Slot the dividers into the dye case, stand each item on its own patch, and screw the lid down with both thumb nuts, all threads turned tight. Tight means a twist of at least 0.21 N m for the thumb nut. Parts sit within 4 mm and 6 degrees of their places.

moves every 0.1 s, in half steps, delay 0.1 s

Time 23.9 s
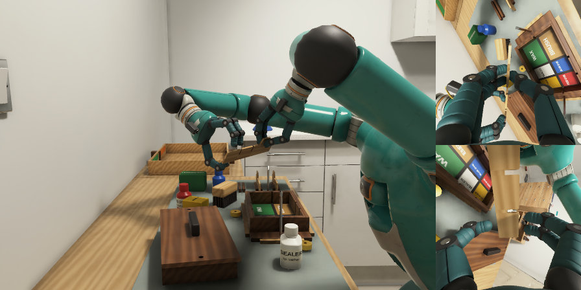C510 R507546470563556446542417463050t500466631i512533632m488533632e530526544 L528542489457582538562557446000t500508645i512492646m488492646e539495394

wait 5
R498498504
R486488513
R472474524e496500482
R463466532e493498469
R461466545503500504500e495482466
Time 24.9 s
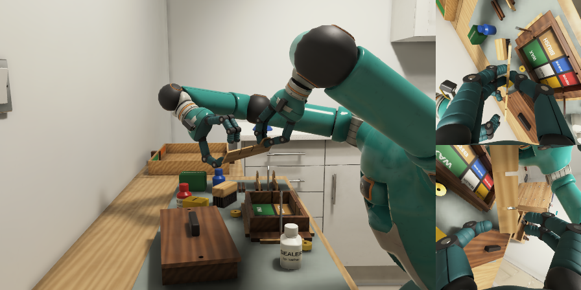C510 R504543473563555446542417463050t500466631i512533632m488533632e530526543 L528542489457582538562557446000t500508645i512492646m488492646e539495394

R479470570511500513500
R503480597521500525500
R525490615530500534500e544452609
R540500622534498538500e563450621
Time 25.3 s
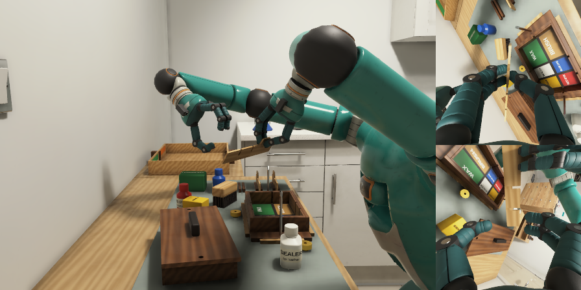C510 R500538487557565450549424457050t500466631i512533632m488533632e531521546 L528542489457582538562557446000t500508645i512492646m488492646e539495394

R548504624536498539500e575456619
R549506623534500538500e582472611
R550506624533500540500e587480602 L500498500
R549506623533498540500e592484591
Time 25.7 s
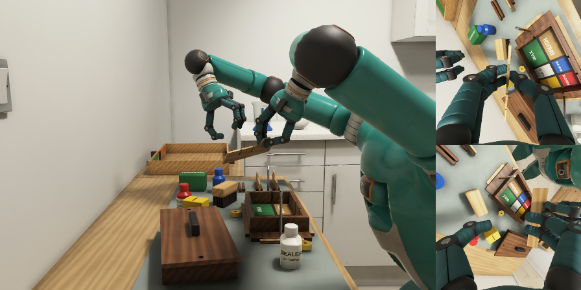C510 R507539511538587467565450443050t500466631i512533632m488533632e546512571 L528542489457582538562557446000t500508645i512492646m488492646e539495394

R547506617534498538500
R543506606532498533500
R532504580524500524500
R520502551515500515500
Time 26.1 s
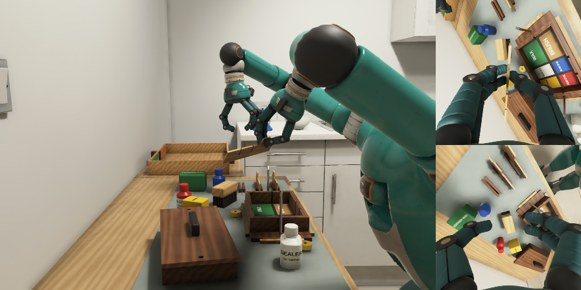C510 R518541540507599493575490435050t500466631i512533632m488533632e566510589 L528542489457582538562557446000t500508645i512492646m488492646e539495394

R509502525507500508500
hold
hold
hold
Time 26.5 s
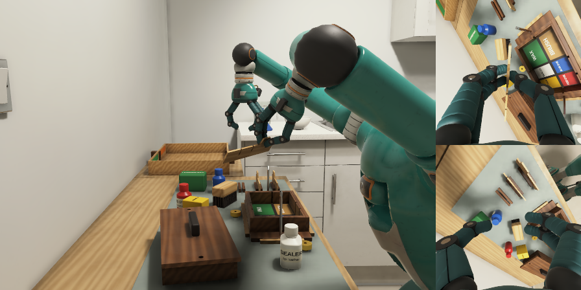C510 R520542547499600500575500434050t500466631i512533632m488533632e572511593 L528542489457582538562557446000t500508645i512492646m488492646e539495394

Rt500499502i500502502m500502502
Rt500491508i500511509m500511509
Rt500477515i500525515m500525515
Rt500469513i500532512m500532512
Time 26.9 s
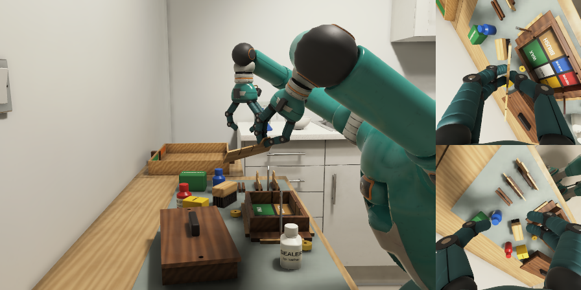C510 R520542547500600500575500434063t500460636i512540638m488540638e572511593 L528542489457582538562557446000t500508645i512492646m488492646e539495394

Rt500473506i500527505m500527505
Rt500483501m500515501
Rt500490499i500507500m500507500
Ri500503500
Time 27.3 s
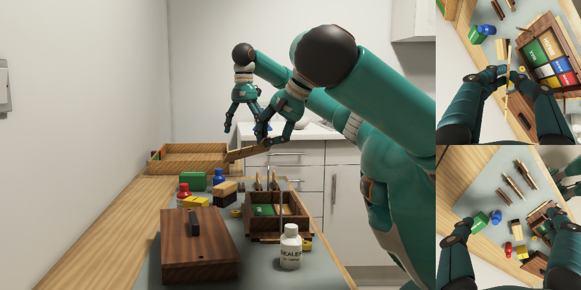C510 R520542547500600500575500434125t500430646i512571647m488571647e572511593 L528542489457582538562557446000t500508645i512492646m488492646e539495394

Rm500501500
R504504502500510500500t500509500i500490500m500491500 L500490500
R512512504502530501500t500512500i500488500m500488500 L500472500
R521520507502556501500t500511499i500489499m500489499 L503462499500496496500
R528528510500580500500t500508499i500490499m500490499 L506466501499490488500
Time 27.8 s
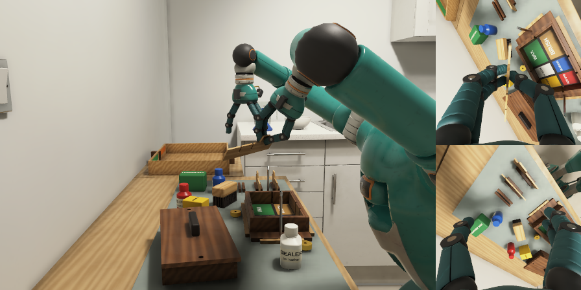C510 R521543548500600500569500427116t500433646i512565647m488566647e573512593 L528539489457582538562557446000t500508645i512492646m488492646e539494394

R532534512500592500500t500507500i500489500m500489500 L509492505496476473500
R534536513500596500500t500506500i500488500m500488500 L514530507491456452500e495496549
R532536512500596500500t500506500i500487500m500488500 L519556508484440440500
R534536513500596500500t500507500i500488500m500488500 L520566508478432439500
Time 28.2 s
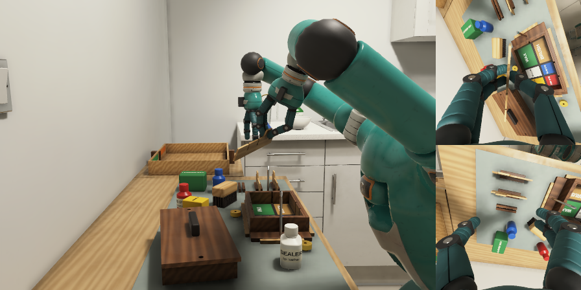C510 R528550550499600500512500401093t500442646i512552647m488552647e580514597 L530538489468591528581541458000t500507645i512492646m488492646e539492399

R535536511500596500500t500508500i500488500m500488500 L519578508477440449500
R535536511499598502500t500508500i500488500m500488500 L513594505482458466500
R533534511500598500500t500509500i500488500m500488500 L508592502489476483500e480536526
R533534511500596500500t500509500i500488500m500488500 L503574499497490494500e485528510
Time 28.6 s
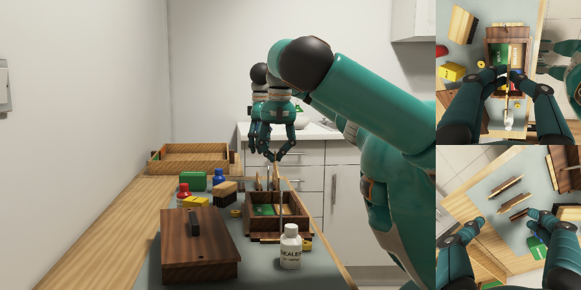C510 R535558552499600500444500417070t500451646i512538647m488538647e589516601 L535555490497600506600503494000t500507645i512492646m488492646e535498412

R535534511500594500500t500509500i500488500m500488500 L500544500e492516503
R534534513499594502500t500511500i500488500m500488500 L500520500
R528530510499582502500t500512500i500495500m500495500
R521522507500562500500t500512500i500495500m500495500
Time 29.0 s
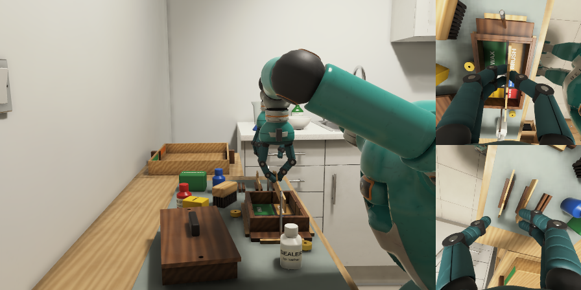C510 R542565555499600500404499473044t500462646i512524647m488524647e598518603 L535566490500600505600500498000t500507645i512492646m488492646e533502413

R512512504498538499500t500513500i500497500m500496500
R504506502t500502499m500498499
Rt500504498i500494499m500494499
Rt500502500i500499500m500499500
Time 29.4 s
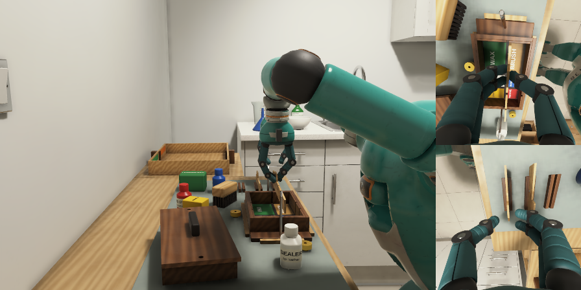C510 R545568556499600499400499504026t500476646i512519647m488519647e602519604 L535566490499600505600501498000t500507645i512492646m488492646e533502413

Rt500506499i500498499m500498499
Rt500508499i500497499m500497499
Rt500503500i500501500m500501500 L498502504499500502500
Ri500500501m500500501 L494506508499498506500
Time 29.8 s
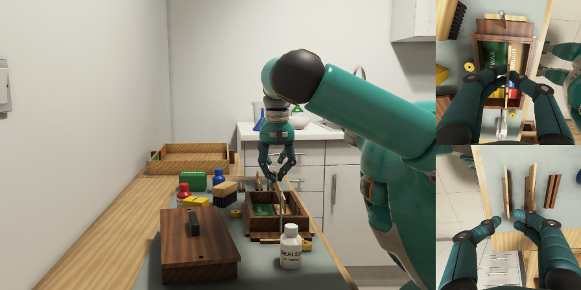C510 R545568556499600499400499504018t500481644i512516646m488516646e602519604 L535566490499600505600501498000t500507645i512492646m488492646e533502413

Ri500503501m500503501 L495508506499498506500
Rt500499501 L498508504498500504500
L499510502
L500512500
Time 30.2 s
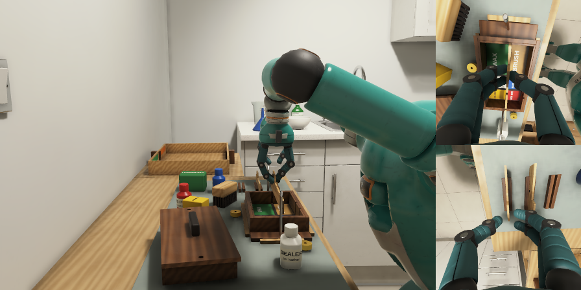C510 R545568556499600499400499504019t500481645i512517647m488518646e602519604 L534568491496600504600504499000t500507645i512492646m488492646e533502415

L500510500
hold
hold
L501502498
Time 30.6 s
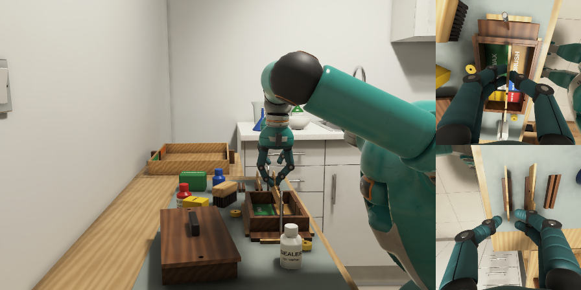C510 R545568556499600499400499504021t500481646i512518647m488518646e602519604 L534570492496600504600504499000t500507645i512492646m488492646e533503416

L502504496500502500500
hold
L502504501
L502508501
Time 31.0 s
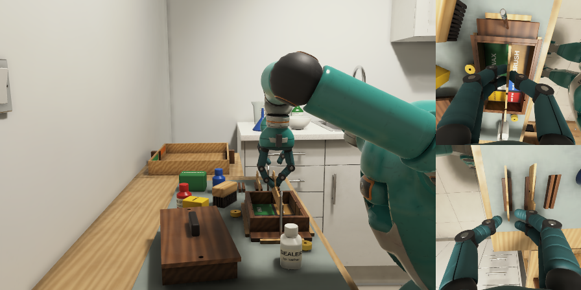C510 R545568556499600499400499504021t500481646i512518647m488518646e602519604 L534570491496600504600504498000t500507645i512492646m488492646e532503415

L500510500497500501500
L500508500
hold
L500500500
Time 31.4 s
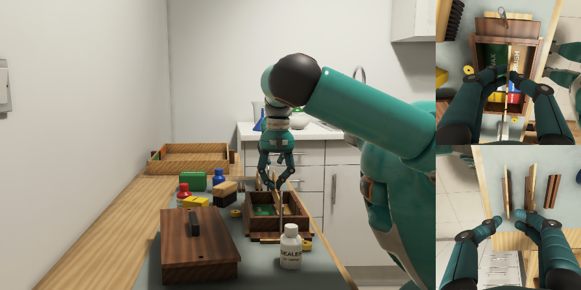C510 R545568556499600499400499504021t500481646i512518647m488518646e602519604 L535572491495600502600505498000t500507645i512492646m488492646e532504416

hold
L500500500
L499508502496500500500
L500516504494500499500
L500526504
L499530502
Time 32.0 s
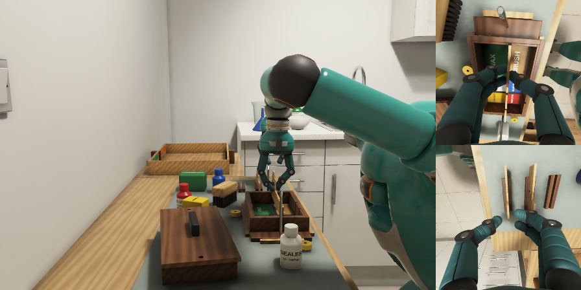C510 R545568556499600499400499504021t500481646i512518647m488518646e602519604 L535573492496600500600504498000t500507645i512492646m488492646e532505418

L500526500
L500518500
L500510500
hold
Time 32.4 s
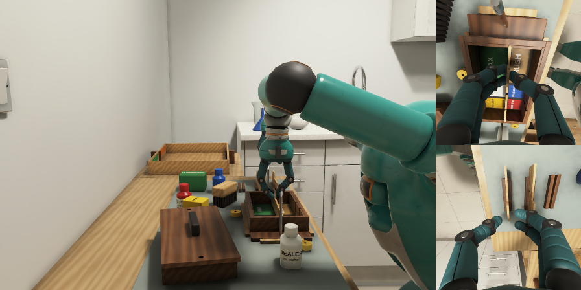C510 R545568556499600499400499504021t500481646i512518647m488518646e602519604 L534579492496600500600504498000t500507645i512492646m488492646e531507419

hold
R500526500501502498500 L500502500t500490496i500508497m500508497
R501550498 L500500500t500501500i500501500m500501500
R501556498501500498500 Lt500501500i500499500m500499500
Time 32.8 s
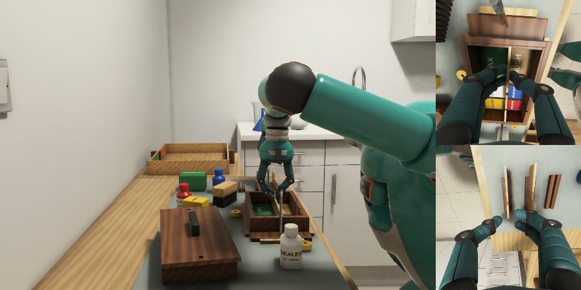C510 R545569556499600499400499504021t500481646i512518647m488518646e602519604 L534579492496600500600504498000t500508645i512492646m488492646e531507419

R500546500 L500500500t500502500i500497500m500497500
R502526501 L500498500t500503500i500496500m500496500
L500492500t500508500i500492500m500492500
R500500500 L500470500t500516500i500484500m500484500
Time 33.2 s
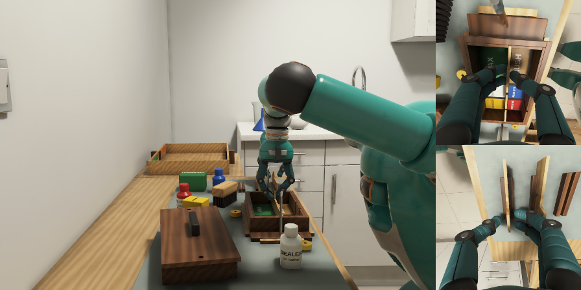C510 R545580556500600500400500504021t500481646i512518647m488518646e602519604 L534579492496600500600504498004t500511645i512489646m488489646e531507419

L499450497t500523500i500478500m500478500e514470496
L489434478t500526500i500474500m500474500
L476428456t500519500
L460440429
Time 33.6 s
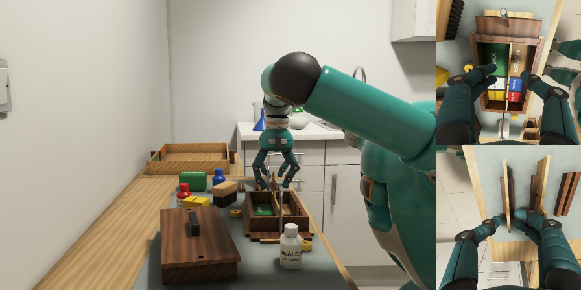C510 R545580556500600500400500504021t500481646i512518647m488518646e602519604 L533569490496600500600504498049t500534646i512468647m488468647e533502416

L449456412498500499500i500495500
L445464403499500497500e509498410
L446468404e513500414
L446472404e514506422
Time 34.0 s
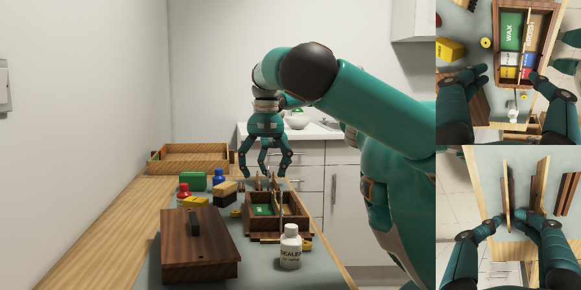C510 R545580556500600500400500504021t500481646i512518647m488518646e602519604 L524558473497600500600503498070t500544646i512457647m488457646e534500399

L445476403498500499500e518508423
L443482402e519510429
L444488400499500497500e521512434
L443494402
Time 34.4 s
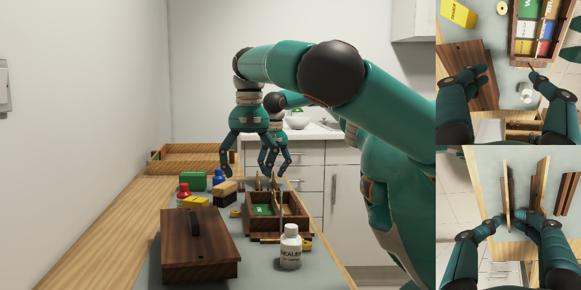C510 R545580556500600500400500504021t500481646i512518647m488518646e602519604 L514553454498600500600502498070t500544646i512457647m488457646e538502382

L445498403
L448500409
L452498419500500500500
L463498438
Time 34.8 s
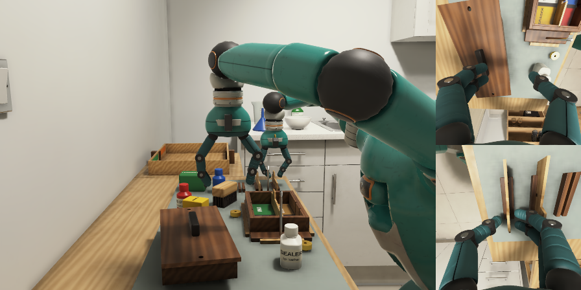C510 R545580556500600500400500504021t500481646i512518647m488518646e602519604 L501552431499600500600501498070t500544646i512457647m488457646e542506370

L477498458
L488500480
hold
L500500500
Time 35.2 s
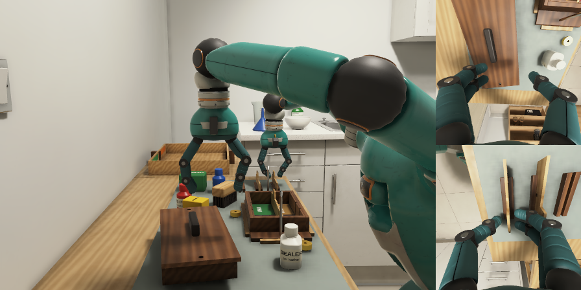C510 R545580556500600500400500504021t500481646i512518647m488518646e602519604 L495552421499600500600501498070t500544646i512457647m488457646e544508366

hold
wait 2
Rt500505500i500495500m500495500
R498502499
Rt500506500i500495500m500495500
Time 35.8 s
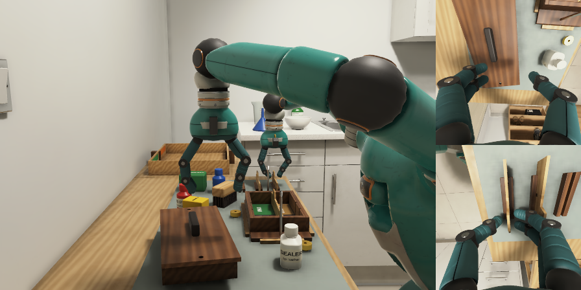C510 R545580556500600500400500504019t500482646i512517647m488518647e602519604 L495552421499600500600501498070t500544646i512457647m488457646e544508366

R500502500t500506500i500495500m500495500
Rt500505500i500495500m500495500
Rt500506500i500495500m500495500
Rt500505500i500494500m500495500
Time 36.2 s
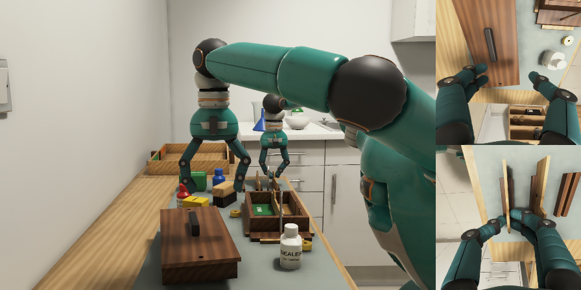C510 R545580556500600500400500504005t500489646i512511647m488511647e602519604 L495552421499600500600501498070t500544646i512457647m488457646e544508366

Rt500501500i500494500m500495500
Rt500508496i500494497m500494497
R500498500t500516491i500489494m500489494
R500480500t500523487i500485491m500485492
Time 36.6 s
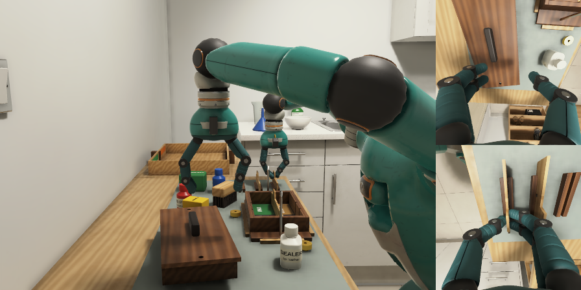C510 R545580556500600500400500504000t500491646i512508647m488508647e602519604 L495552421499600500600501498070t500544646i512457647m488457646e544508366

R499460497t500521488i500485492
R499446493500498500500
R496442482500490500500
R488440451499474502500t500520489
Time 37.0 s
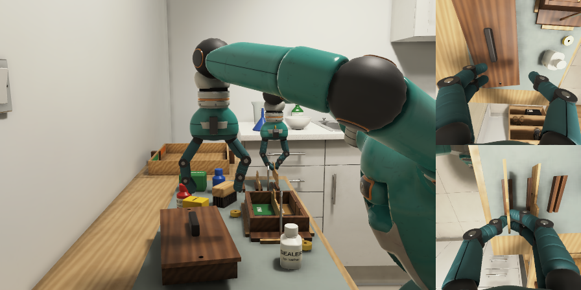C510 R545571555500600500400500503000t500493645i512508646m488508646e601519604 L495552421499600500600501498070t500544646i512457647m488457646e544508366

R482440418499458502500
R479438398499450502500
R477434393499446502500e390470456
R477434393498444504500 Le502494501
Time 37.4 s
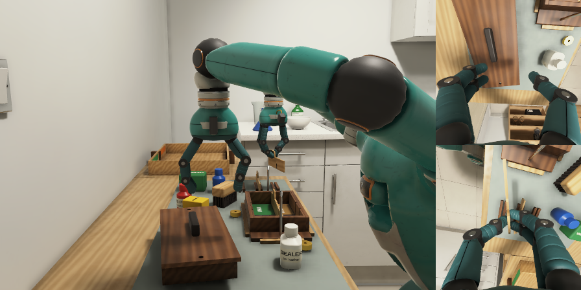C510 R541558537498600499404498472000t500493645i512508646m488508646e585516600 L495552421499600500600501498070t500544646i512457647m488457646e544508366

R476438390498444504500
R476458386498442504500
R475480381500438504500
R476506379500438504500
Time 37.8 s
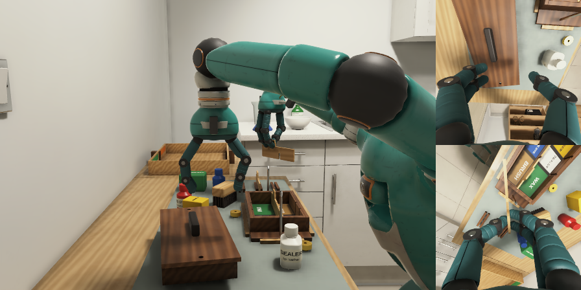C510 R536547513496600498425496434000t500493645i512508646m488508646e563509585 L495552421499600500600501498070t500544646i512457647m488457646e544507366

R476528381500438504500e420500408
R477544384499440506500e429508406
R476548386501442507500e434518407
R478550391502444505500e442522404
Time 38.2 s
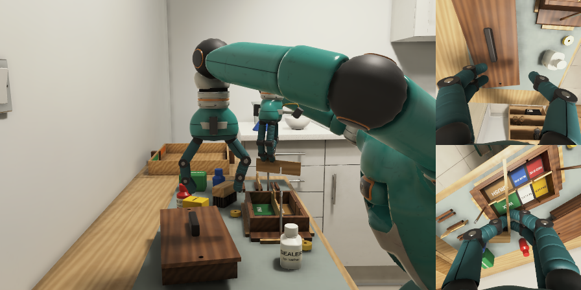C510 R532552491494600497457495410000t500493645i512508646m488508646e544508565 L495552421499600500600501498070t500544646i512457647m488457646e544508366

R480548401500448504500
R485546429500462504500
R493538458498478504500
R498524483499490502500
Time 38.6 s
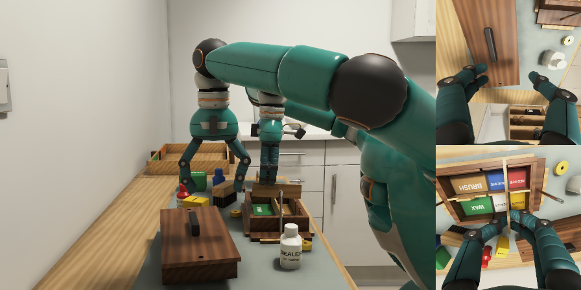C510 R527563469492600496494496400000t500493645i512508646m488508646e534513546 L495552421499600500600501498070t500544646i512457647m488457646e544507366

hold
hold
hold
R501504503
R503510504
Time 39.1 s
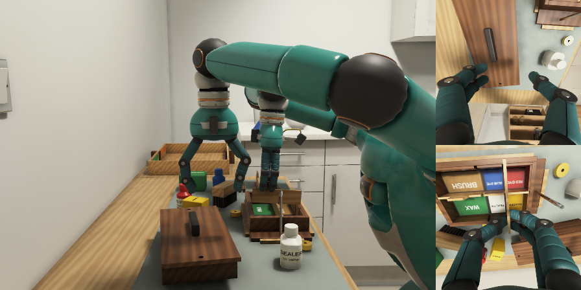C510 R527565468491600496496495400000t500493645i512508646m488508646e533515545 L495552421499600500600501498070t500544646i512457647m488457646e544507366

R503512504
R501510503
R500510500
R500510500
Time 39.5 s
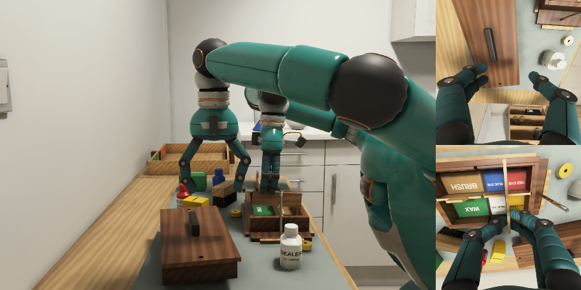C510 R527567469491600496496495400000t500493645i512508646m488508646e533516545 L495552421499600500600501498070t500544646i512457647m488457646e544507366

R500508500
hold
hold
hold
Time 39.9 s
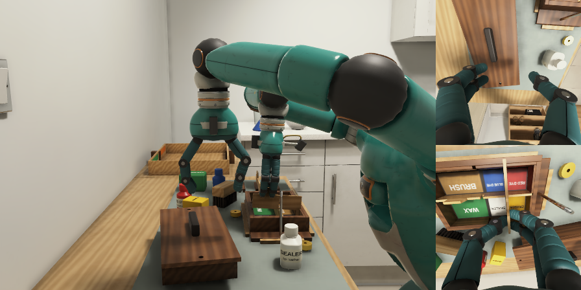C510 R527568469491600496496495400000t500493645i512508646m488508646e532517546 L495552421499600500600501498070t500544646i512457647m488457646e544507366

hold
R500502500503502499500
R498510499
R498514499501500498500
R500510500499500497500
hold
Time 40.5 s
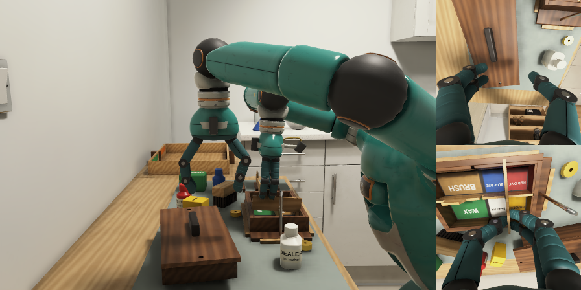C510 R527570469492600497496497400000t500493645i512508646m488508646e532518545 L495552421499600500600501498070t500544646i512457647m488457646e544507366

R500500500
hold
R500502500
R497508501499498493500
R496516500499498488500
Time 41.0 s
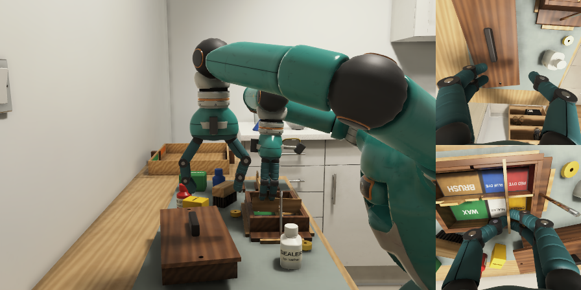C510 R527571469493600496496496400000t500493645i512508646m488508646e532518545 L495552421499600500600501498070t500544646i512457647m488457646e544507366

R496526500
R500530500
R502526501
R500518500i500484492m500484492
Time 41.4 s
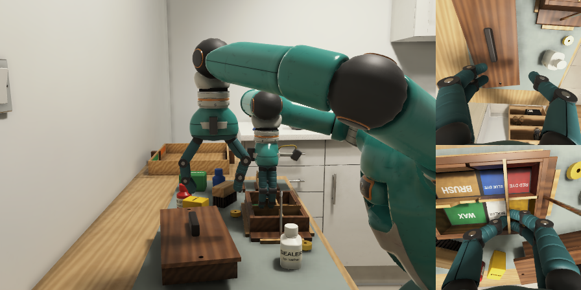C510 R526576469498600496496496400000t500493645i512508646m488508646e531522545 L495552421499600500600501498070t500544646i512457647m488457646e544507366

R500510500
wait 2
Rt500510496i500492497m500492497
R500500500t500500501i500499500m500499500
Rt500499500i500501500m500501500
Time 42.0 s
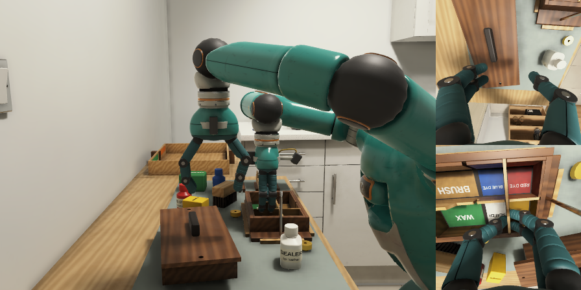C510 R526578469498600496496496400000t500492645i512508646m488508646e531524545 L495552421499600500600501498070t500544646i512457647m488457646e544507366

R500500500t500498500i500503500m500503500
R500498500t500497499i500504500m500504500
R500492500t500492500i500508500m500508500
R500472500t500492500e504480500
R498450504500502500500t500494500e509468505
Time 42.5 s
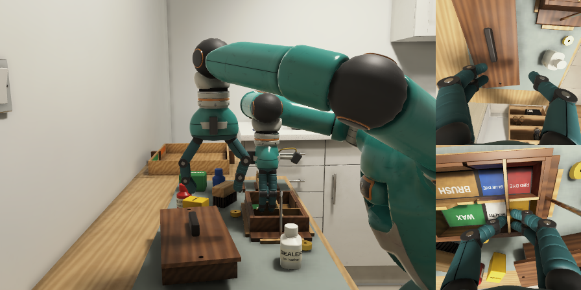C510 R526577469498600496496496400006t500489645i512511647m488512647e531523545 L495552421499600500600501498070t500544646i512457647m488457646e544507366

R498428517500508500500i500503500e516456513
R501420537501520498500
R505426573501538498500
R507446607502554496500
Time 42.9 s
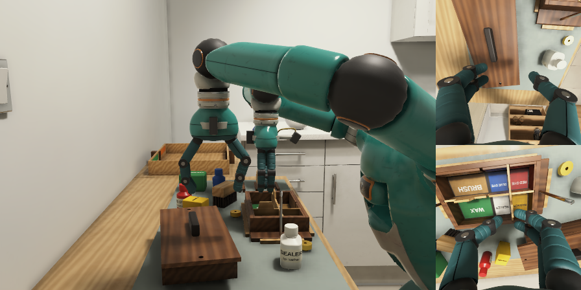C510 R526563472498600496489496401019t500481645i512518647m488518647e534515548 L495552421499600500600501498070t500544646i512457647m488457646e544507366

R506456625502562496500
R506462625502564496500e569484604
R507474628502566496500e579490600
R509490629502568496500e584500594
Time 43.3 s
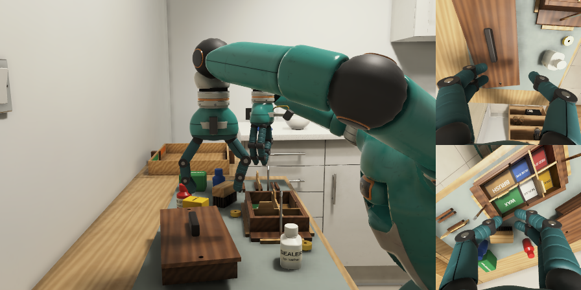C510 R528553497499600497448497415020t500481645i512518647m488518647e546511569 L495552421499600500600501498070t500544646i512457647m488457646e544507366

R508504631503568499500e589510588
R506516630503566499500e593518581
R506534625504564497500e593524572
R508548622504562497500e594524561
